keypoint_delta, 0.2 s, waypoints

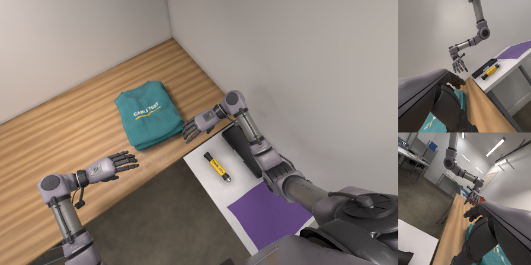R -5 723 266, -35 92 -19, -81 -40 -44, 96, tips 15 -12 123, 26 106 124, 5 107 125, -16 107 122, -39 100 104. L -305 727 113, 40 89 22, -78 46 -43, 96, tips 15 13 123, 26 -106 124, 5 -106 125, -16 -107 122, -40 -102 103. Base. Camera 1675, 0 93 36, 100 0 0

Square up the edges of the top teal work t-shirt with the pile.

done
